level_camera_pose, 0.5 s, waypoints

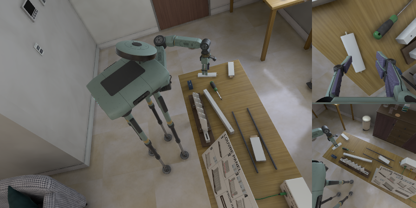R 97 1283 1200, -5 99 -16, -48 -17 -86, 65. Base. Camera 2170, -21 79 58, 97 26 0
R524821550495599484452483414065 B500500500

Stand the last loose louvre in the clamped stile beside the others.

R527825556500600499479499402065
